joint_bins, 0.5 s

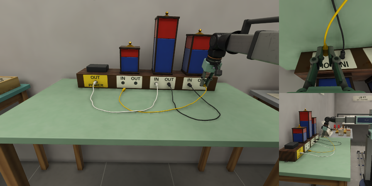R joints 89 91 96 102 -1 -74 5, 52 -724 76, -2 -29 -96, 100 -8 0, 13. Torso joints 646. Camera 430 -9 310, -3 -92 -39, -100 2 3

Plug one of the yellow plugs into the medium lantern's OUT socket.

132 123 135 135 132 133 115 0 128
